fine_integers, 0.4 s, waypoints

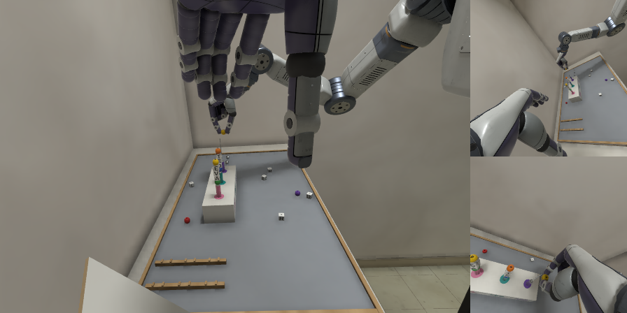R 549 -339 207, 2 9 -100, 96 -27 0, 3, tips 15 33 124, 16 58 126, 6 45 62, -10 43 56, -22 41 51. L 478 151 363, 11 -23 -97, -40 88 -26, 96, tips 15 12 123, 21 -106 124, 4 -106 125, -13 -107 122, -28 -104 102. Base. Camera 493 349 408, 3 -92 -39, -100 -1 -7
54862,-33887,20733,-24617,-18596,-1108,295,1537,3338,12420,1622,5771,12614,633,4495,6231,-975,4265,5598,-2189,4114,5079,47809,15073,36347,-6468,29895,-3893,9600,1503,1198,12309,2109,-10566,12423,397,-10619,12530,-1253,-10690,12154,-2813,-10439,10221,0,0,0

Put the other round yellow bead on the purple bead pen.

56142,-33898,19366,-24650,-18578,-1118,0,1610,4418,12166,1766,4776,12193,630,4493,6215,-984,4282,5584,-2118,4035,5135,47916,15096,36357,-6470,29900,-3895,9600,1502,1196,12309,2111,-10564,12424,395,-10617,12530,-1256,-10692,12153,-2814,-10437,10222,-6,63,1
